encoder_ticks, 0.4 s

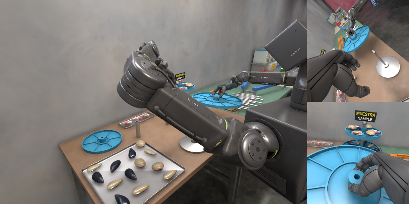R joints 108 60 -108 90 -72 39 -144, 613 -238 184, 1 56 -83, 100 0 1, 27, tips 12 19 104, 20 58 105, 4 60 105, -8 33 49, -18 33 44. L joints -28 131 46 94 150 -68 -42, 472 201 340, 0 0 -100, -34 94 0, 50, tips 12 -8 104, 18 -70 106, 3 -71 105, -10 -71 102, -23 -73 92. Torso joints 645. Base. Camera -177 563 566, 86 -38 -35, -42 -91 -5
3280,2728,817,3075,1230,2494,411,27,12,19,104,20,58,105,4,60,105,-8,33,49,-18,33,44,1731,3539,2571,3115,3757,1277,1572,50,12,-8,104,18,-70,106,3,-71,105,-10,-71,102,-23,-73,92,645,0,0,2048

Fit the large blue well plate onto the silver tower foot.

3433,2681,796,3205,1146,2558,655,12,17,52,90,17,42,99,4,42,97,-8,33,49,-18,34,43,1732,3538,2570,3116,3756,1277,1572,50,12,-8,104,18,-71,106,3,-71,105,-10,-71,102,-23,-72,92,645,0,0,2048
